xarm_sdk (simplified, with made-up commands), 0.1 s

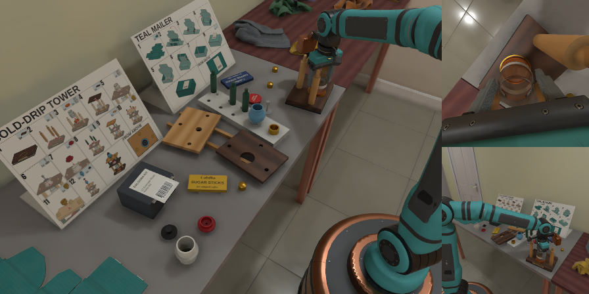R 558 -337 75, -1 1 -100, 50 87 0, 70. Camera 210 736 821, 42 -55 -72, -80 -60 0
arm.set_servo_cartesian([557.9, -336.5, 75.2, 179.8, -0.8, 150.2])
arm.set_gripper_position(542)

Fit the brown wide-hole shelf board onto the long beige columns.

arm.set_servo_cartesian([558.1, -336.5, 106.8, 179.8, -0.7, 150.2])
